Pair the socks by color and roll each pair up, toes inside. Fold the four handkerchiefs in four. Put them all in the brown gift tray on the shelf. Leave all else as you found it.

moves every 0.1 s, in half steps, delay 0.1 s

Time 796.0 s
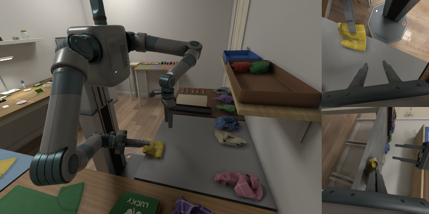C527 R478640415594529519529404506003e418580328 L508629443499600500470499595056e551534511

R546416499502466498500e501398436 L559486534500458498500
R552412494502468496500e486398441 L559486536500458498500
R558408492504470494500 L559486536500458498500
R559406490502472494500 L557486536500458500496e506484558
R559406490502474494500 L557486536500460500500
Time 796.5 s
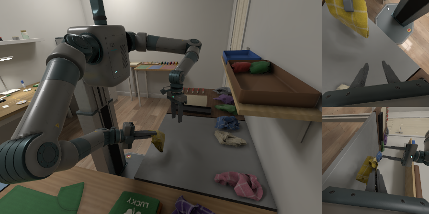C527 R489621414587527541525404511003e417558315 L521626451500600501441499580047e553532524

R561408488502478494500 L557486536500460500500
R561408488502480496500 L556488532500460500500
R561410486502480496500 L558490528500458498497
R561408484502480496500 L558494520500458498500
R559410482502482498500 L555498512500458498500
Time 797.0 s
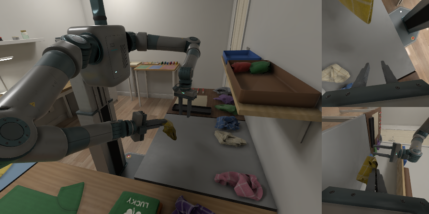C527 R503601410580524555520403513003e414541310 L534624457500600501418499558044e553530535

R559410482500484500500 L555502508500458500500
R555414482498486500500e501448492 L550502504500462500500
R537438489 L534502504500474500500
L516500503
R502490502 L502500504500496498500
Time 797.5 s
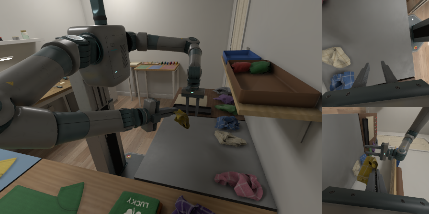C527 R514586406574524562519403516003e413531308 L544625458499600501407499536044e553531538

L498498502
hold
R498498502500500500500
hold
hold
